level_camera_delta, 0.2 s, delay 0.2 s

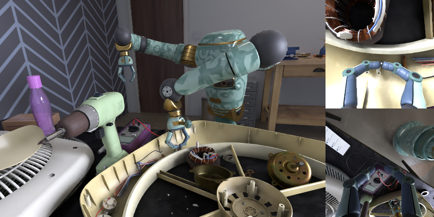R -154 126 804, 1 100 0, 94 -1 34, 14, tips 0 -12 96, 0 12 97. L 35 287 502, 9 98 -17, -88 0 -47, 2, tips 0 9 84, 0 -4 85. Camera 323, -2 31 95, 100 5 0

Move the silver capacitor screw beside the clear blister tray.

R500500500500500500501t500500500i500500500 L500488500502529501498t500498498i500504498
